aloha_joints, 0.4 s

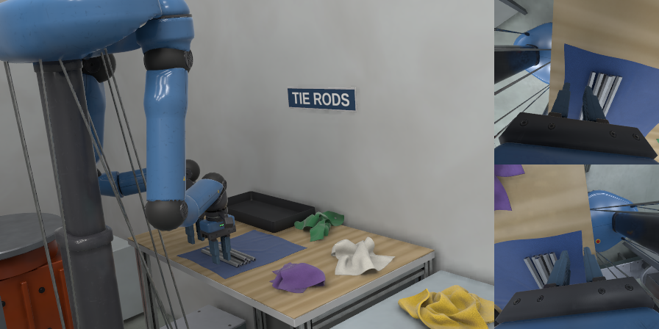R joints -36 -24 116 0 -92 -53, 245 -98 914, 0 -1 -100, -100 2 0, 28. L joints -37 -19 115 0 -96 -54, 269 75 928, 0 0 -100, 100 -1 0, 26. Torso joints 845. Base. Camera -632 -1452 1544, 58 78 -22, 79 -61 -9
[-0.641, -0.335, 2.013, -0.002, -1.679, -0.937, 0.28, -0.625, -0.426, 2.030, -0.007, -1.606, -0.923, 0.30, 0.845, 0.000, 0.000, 0.000]

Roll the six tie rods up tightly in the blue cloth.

[-0.627, -0.414, 1.975, -0.004, -1.565, -0.952, 0.28, -0.679, -0.407, 1.954, -0.004, -1.548, -0.870, 0.30, 0.845, 0.000, 0.000, 0.000]
